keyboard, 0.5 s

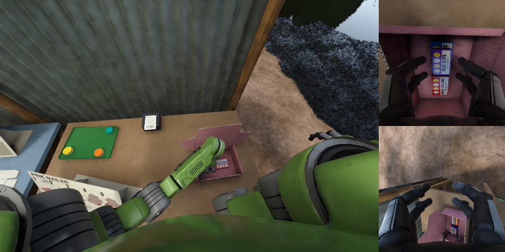R 539 525 224, 11 87 49, 12 47 -87, 43, tips 18 -30 146, 18 30 147, -18 30 147, -18 -29 147. L 103 787 225, 0 100 1, -14 -1 99, 61, tips 18 39 146, 18 -38 146, -18 -38 146, -18 38 146. Base. Camera 850, 0 85 52, 100 0 0

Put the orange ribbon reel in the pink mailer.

L> a70 r51 s10 q9
